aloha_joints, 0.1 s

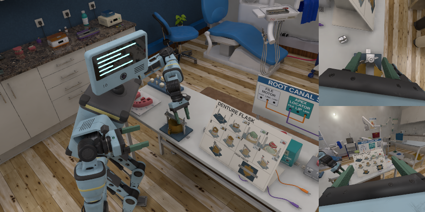R joints 49 60 59 138 -78 84 11, 326 -369 1274, 87 48 -7, 48 -86 13, 110. L joints 136 41 -102 126 -93 60 41, 447 75 979, 26 -35 -90, -74 -67 5, 60. Torso joints 391. Base. Camera 568 -1071 1969, -17 78 -61, 98 15 -9
[2.377, 0.710, -1.775, 2.197, -1.626, 1.053, 0.713, 0.55, 0.858, 1.041, 1.031, 2.416, -1.359, 1.460, 0.185, 1.00, 0.391, 0.000, 0.000, 0.000]

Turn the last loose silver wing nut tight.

[2.436, 0.633, -1.799, 2.141, -1.534, 1.143, 0.812, 0.55, 0.864, 1.053, 1.030, 2.411, -1.355, 1.456, 0.189, 1.00, 0.389, 0.000, 0.000, 0.000]
